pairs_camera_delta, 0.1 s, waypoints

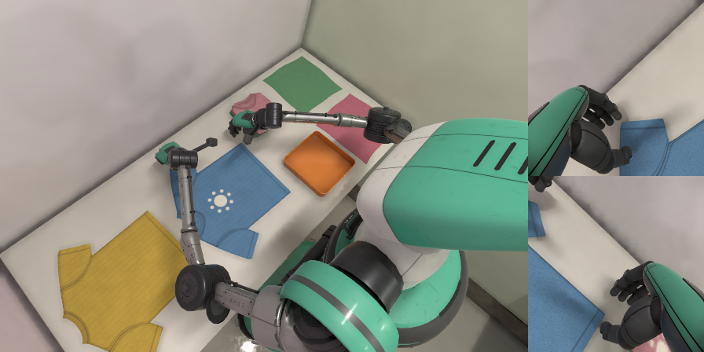R -81 -137 1105, -9 46 88, -80 -56 21, 39, tips 15 20 124, 21 74 126, 4 74 126, -12 75 122, -27 76 109. L -284 -38 1032, -9 46 88, 60 73 -32, 40, tips 15 -20 124, 21 -74 125, 4 -74 125, -12 -75 122, -27 -76 109. Base. Camera 992, 10 -46 -88

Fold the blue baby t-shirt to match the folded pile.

R: position x=-1 y=+11 z=+20 thumb thumb_x=+0 thumb_y=+0 thumb_z=+0 index index_x=+0 index_y=+0 index_z=+0 middle middle_x=+0 middle_y=+0 middle_z=-1 ring ring_x=+0 ring_y=+0 ring_z=+0 | L: position x=-3 y=+10 z=+21 grip=+1 thumb thumb_x=+0 thumb_y=+0 thumb_z=+0 index index_x=+0 index_y=+0 index_z=+0 middle middle_x=+0 middle_y=+0 middle_z=+0 ring ring_x=+0 ring_y=+0 ring_z=+0 | base forward=+0 left=+0 turn_left=+0.0
